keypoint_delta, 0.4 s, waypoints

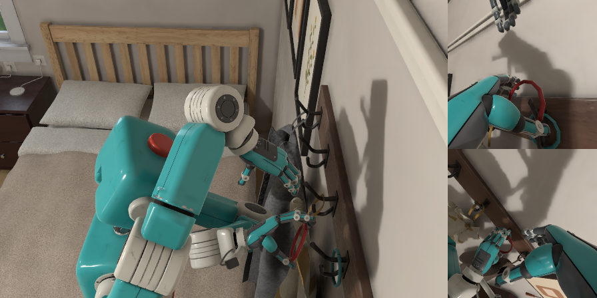R 65 470 453, 0 100 0, 100 0 -6, 63, tips 10 -8 81, 14 69 82, 3 70 83, -8 70 80, -19 69 68. L 127 587 426, 90 24 -36, -42 68 -60, 63, tips 11 7 81, 14 -76 78, 3 -70 82, -9 -62 81, -19 -74 64. Camera 2312, 0 66 75, 100 0 0

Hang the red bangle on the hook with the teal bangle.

R500500500 L527506492495523513500526513t499498501i500500501m500500499r500502500l500499500
